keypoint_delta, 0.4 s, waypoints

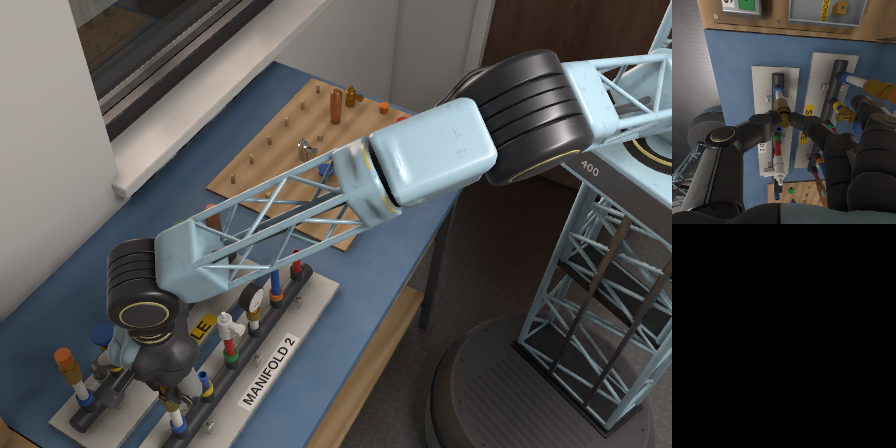R -230 939 495, -8 100 6, -87 -10 48, 7, tips 0 -15 174, 30 95 176, 0 15 177, -30 97 176. Base. Camera 1154, 2 75 66, 100 -2 0

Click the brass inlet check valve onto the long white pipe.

R499496500496499503508501496t500525487i500501500m500458475r500500500 B500500500
